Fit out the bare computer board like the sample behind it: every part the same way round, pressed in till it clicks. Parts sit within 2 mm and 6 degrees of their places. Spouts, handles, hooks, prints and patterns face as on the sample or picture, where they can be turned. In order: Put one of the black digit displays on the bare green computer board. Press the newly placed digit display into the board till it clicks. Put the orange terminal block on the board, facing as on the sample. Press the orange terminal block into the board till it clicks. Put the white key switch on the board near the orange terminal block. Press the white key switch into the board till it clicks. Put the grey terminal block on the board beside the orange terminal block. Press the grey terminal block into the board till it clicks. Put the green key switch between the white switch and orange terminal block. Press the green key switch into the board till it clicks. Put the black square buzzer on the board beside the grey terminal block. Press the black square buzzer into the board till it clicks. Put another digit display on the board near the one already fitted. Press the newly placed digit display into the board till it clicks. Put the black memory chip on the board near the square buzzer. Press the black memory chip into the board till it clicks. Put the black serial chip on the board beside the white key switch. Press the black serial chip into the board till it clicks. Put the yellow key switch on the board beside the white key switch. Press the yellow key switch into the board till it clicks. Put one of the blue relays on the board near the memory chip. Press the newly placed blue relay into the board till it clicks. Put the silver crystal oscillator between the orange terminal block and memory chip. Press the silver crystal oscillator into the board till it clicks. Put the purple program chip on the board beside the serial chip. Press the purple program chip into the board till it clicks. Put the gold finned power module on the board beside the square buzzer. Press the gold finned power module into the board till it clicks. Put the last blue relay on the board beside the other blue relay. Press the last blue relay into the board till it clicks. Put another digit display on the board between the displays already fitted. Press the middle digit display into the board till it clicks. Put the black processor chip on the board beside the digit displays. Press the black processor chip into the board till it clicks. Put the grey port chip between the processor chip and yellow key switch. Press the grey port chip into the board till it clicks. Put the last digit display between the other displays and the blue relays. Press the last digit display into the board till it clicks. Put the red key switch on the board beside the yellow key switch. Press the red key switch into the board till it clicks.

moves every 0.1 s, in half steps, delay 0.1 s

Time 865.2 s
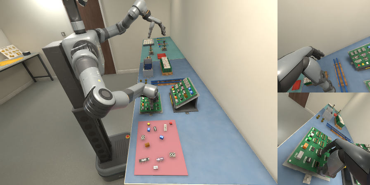C534 R507653430500600501522499597029t517518624i527583627m506544574r487540566e456566337 L527550505500600500403500477096t517513622i529394623m506393625r482393621e451537567

R501494377500494500500i500495499
R502502378500494500500
R504508387499494502500
R502514403
R501518424500496500500
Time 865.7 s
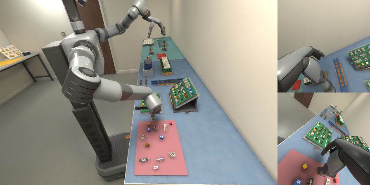C534 R507652395501600500518500598025t517518624i526574625m506544574r487540566e452545332 L527549505500600500403500477096t517513622i529394623m506393625r482393621e451537567

R499522453
R498522476
R499514491
hold
hold
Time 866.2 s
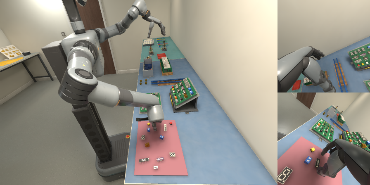C534 R507656383501600500516500599025t517518624i526574625m506544574r487540566e450546331 L527549505500600500403500477096t517513622i529394623m506393625r482393621e451537567

hold
R498508499
R500516500
R500522500
R500524500
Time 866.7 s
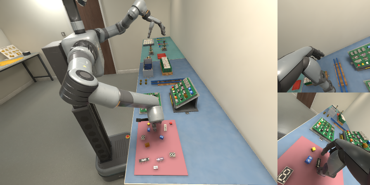C534 R507658383501600500516500599025t517518624i526574625m506544574r487540566e450548331 L527549505500600500403500477096t517513622i529394623m506393625r482393621e451537567

R500520500
R500512500t500502500i500496500
R500506500t500504500i499494500
Rt500505500
Rt500505500i499494500
